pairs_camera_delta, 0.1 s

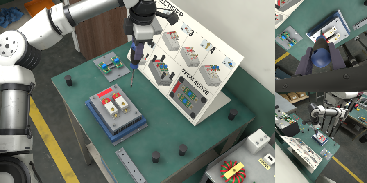R -3 -122 872, -11 62 78, 19 78 -60, 33. Base. Camera 906, 0 -60 -80

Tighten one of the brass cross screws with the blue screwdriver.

position x=-13 y=+8 z=-11 rotation rx=+0.8 ry=-16.3 rz=-23.6 grip=-9 | base forward=+0 left=+0 turn_left=+0.0
